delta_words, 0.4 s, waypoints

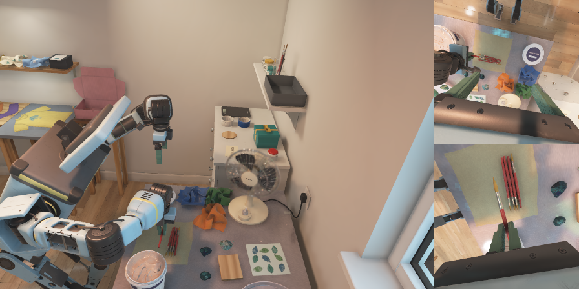R -170 988 910, -1 100 0, 100 1 -3, 9. L -190 722 1099, 0 100 0, 3 0 100, 110. Base. Camera 1129, 3 52 86, 100 -6 0

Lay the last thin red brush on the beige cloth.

R right 8 down 62 away 63 tipaway 0 close 2 L right 0 B500500500
